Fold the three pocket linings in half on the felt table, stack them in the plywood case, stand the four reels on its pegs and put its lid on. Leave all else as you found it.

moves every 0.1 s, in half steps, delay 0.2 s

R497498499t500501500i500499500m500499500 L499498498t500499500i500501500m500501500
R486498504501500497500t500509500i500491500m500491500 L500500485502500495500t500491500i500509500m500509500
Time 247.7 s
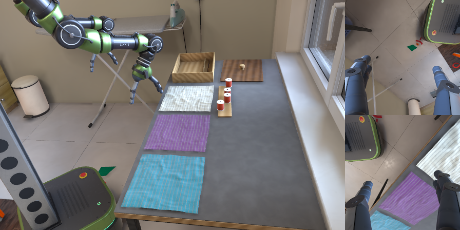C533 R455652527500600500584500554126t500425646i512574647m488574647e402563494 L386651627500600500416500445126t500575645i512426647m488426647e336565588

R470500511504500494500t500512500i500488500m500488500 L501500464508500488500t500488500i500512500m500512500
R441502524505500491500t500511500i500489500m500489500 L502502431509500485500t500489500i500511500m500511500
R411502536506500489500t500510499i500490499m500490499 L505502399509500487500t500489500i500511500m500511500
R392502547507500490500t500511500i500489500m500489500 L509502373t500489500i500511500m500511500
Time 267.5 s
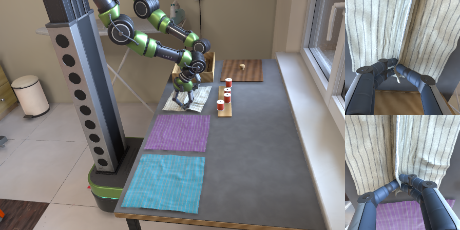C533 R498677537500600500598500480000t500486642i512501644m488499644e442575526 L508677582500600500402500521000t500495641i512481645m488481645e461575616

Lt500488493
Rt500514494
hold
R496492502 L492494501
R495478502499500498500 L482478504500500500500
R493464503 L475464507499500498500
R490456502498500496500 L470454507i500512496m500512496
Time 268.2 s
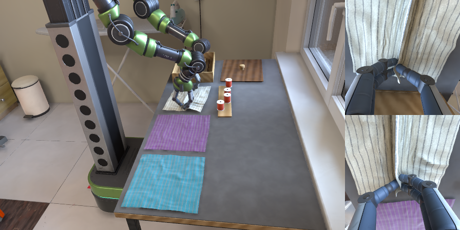C533 R498676538500600500598500480000t500486642i512500644m488499644e441575526 L507676582500600500402500521000t500495641i512482645m488481645e460575616

R492460501 L473460508
L482474504499500498500
hold
hold
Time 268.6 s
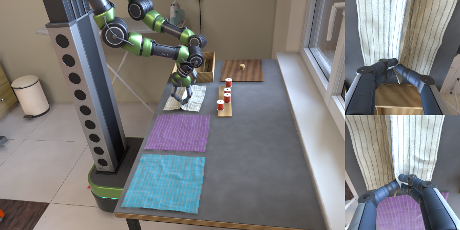C533 R497670538502600499598498480000t500486642i512500644m488499644e436577526 L503670583501600500402501521000t500494641i512482645m488481645e452578621

hold
L498498501
hold
hold
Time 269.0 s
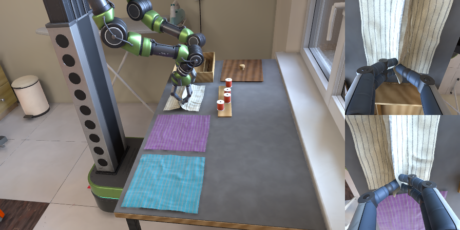C533 R497670538502600499598498480000t500486642i512500644m488499644e435577526 L503669583501600500402502521000t500494641i512482645m488481645e452578621

R490484502500500496500 L488484503500500496500
R481466506499500492500 L476468506499500492500
R461444511497502484500 L454444510497500484500
R438426517495502478500 L432428515495500478500
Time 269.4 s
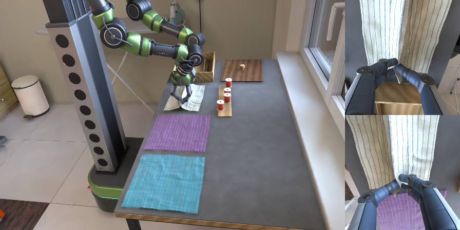C533 R496668538503600499598497480000t500486642i512500644m488499644e432578525 L502668583503600500402503521000t500494641i512482645m488481645e449578622

R413418522495500474500 L407418522493500475500
R397420524494500472500 L393420526492500473500
R399438524494500476500 L397438524493500475500
R419462519495500480500 L419462519495500480500
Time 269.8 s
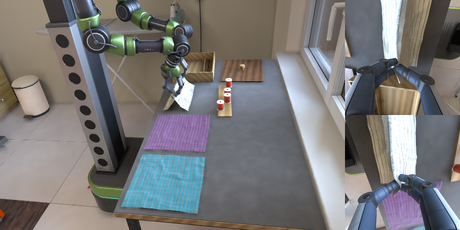C533 R485656541516599497597484480000t500486642i512500644m488499644e410580523 L489656586516599497403516520000t500494641i512482645m488481645e430580635

R468502508499500492500 L468502508499500492500
R515538495502500504500 L518538496502500504500
R553562487504500514500 L554562489503500512500
R571570481504500518500 L571572483504500518500
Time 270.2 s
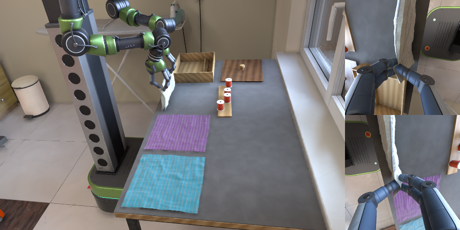C533 R477654542523597495595477480000t500486642i512500644m488499644e400579520 L481654587523597496405523520000t500494641i512482645m488481645e422578642

R575568482504500518500 L576568483504500518500
R573564482503500516500 L573564482504500518500
R571556483505500515500 L570556484503500516500
R567552483505500515500 L568552485503500516500
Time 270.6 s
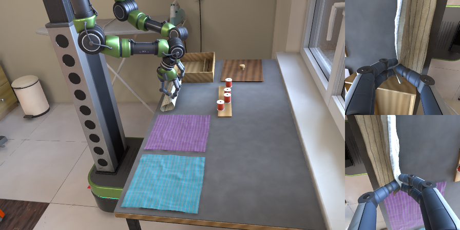C533 R488665540513599497597486479000t500486642i512500644m488499644e417580524 L493665585513599497403514520000t500494641i512482645m488481645e436580631

R561542484504500514500 L561544486504500514500
R551536486503500512500 L552536488503500512500
R533522492501500508500 L534522493
hold
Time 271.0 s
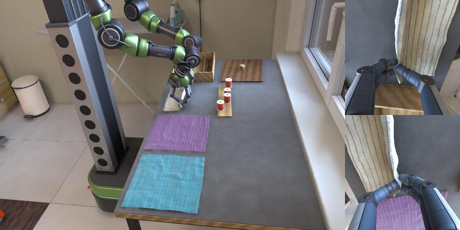C533 R498673538505600499598495479000t500486642i512500644m488499644e436577526 L503673583505600499402505521000t500494641i512482645m488481645e451578621

L504502500
hold
hold
hold
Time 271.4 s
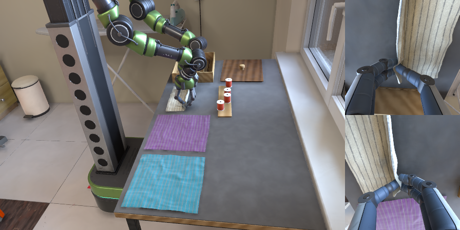C533 R501674537503600499598497479000t500486642i512500644m488499644e441575526 L505674583503600499402504521000t500494641i512482645m488481645e455577619

hold
Rm500489494 Lt500489493
Rt500507498i500499499m500498498 Lt500500498i500506498m500507498
Rt500494501i500516502m500516501 Lt500520504i500497501m500497501
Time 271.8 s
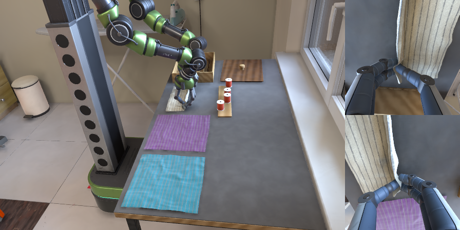C533 R501674537503600499598497479000t500486642i512500644m488499644e441575526 L505674583503600499402504521000t500494641i512482645m488481645e455577619

Rt500485503i500523503m500525502 Lt500530505i500490502m500490502
Rt500482503i500526502m500525502 Lt500530504i500487502m500488502
Rt500487502m500520501 Lt500522501i500490501
Rm500511501 Lt500511500
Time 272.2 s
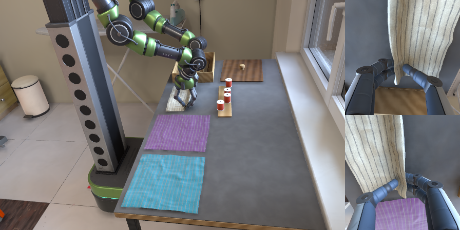C533 R501674537503600499598497479026t500475645i512519646m488518646e441575526 L505674583504600499402504521027t500519645i512475646m488475646e455577619

Ri500504500 Li500499500
hold
Rm500501500
hold
R498496501 L498496501
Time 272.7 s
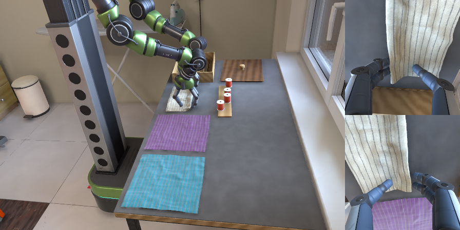C533 R501674537503600499598497479042t500470645i512529646m488529647e441575526 L505674583504600499402504521042t500530645i512471646m488471647e455577619

hold
R498492501 L498492501
R498488501 L498488501
R499482498 L500482500
R501476497 L502476499
R499462498499500498500 L498462501
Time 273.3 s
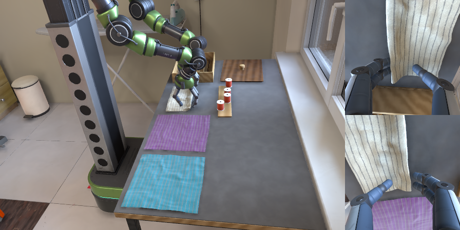C533 R501673537503600499598497479042t500470645i512529646m488529647e440575526 L505673583503600499402504521042t500530645i512471646m488471647e454577619

R495452498 L496452502499498498500
R491452500498498496500 L491452504
R489460500 L491462504
L492476501499500498500
